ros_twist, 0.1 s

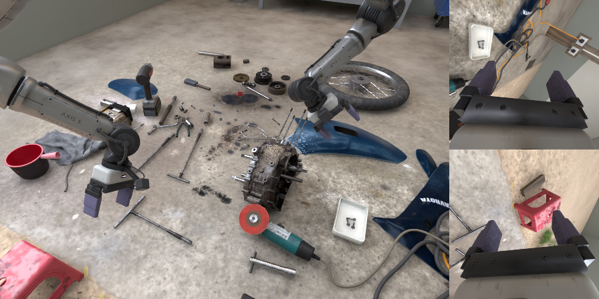R 204 -386 283, 48 -37 -80, 63 -49 60, 94. L 70 324 324, 44 69 -58, 17 56 81, 94. Base. Camera 651 -181 839, -72 15 -68, 21 98 0

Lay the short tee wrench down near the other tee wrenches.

right_twist: {linear: {x: 0.060, y: -0.025, z: 0.061}, angular: {x: -0.21, y: -0.21, z: 0.03}}
right_gripper: {position: 0.094}
left_twist: {linear: {x: 0.000, y: 0.000, z: 0.000}, angular: {x: 0.00, y: 0.00, z: 0.00}}
left_gripper: {position: 0.094}
cmd_vel: {linear: {x: 0.000, y: 0.000}, angular: {z: 0.00}}
